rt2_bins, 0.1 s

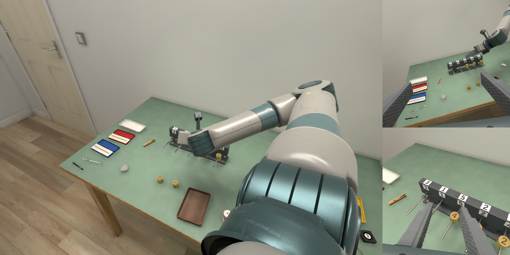R 467 -607 182, 54 -59 -60, -81 -56 -19, 50. L 640 -7 436, 0 -95 -30, -100 2 -4, 128. Camera 104 -73 744, 44 -65 -62, -83 -56 0

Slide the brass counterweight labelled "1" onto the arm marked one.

0 116 127 121 129 137 120 155 128 128 128 128 128 128 0
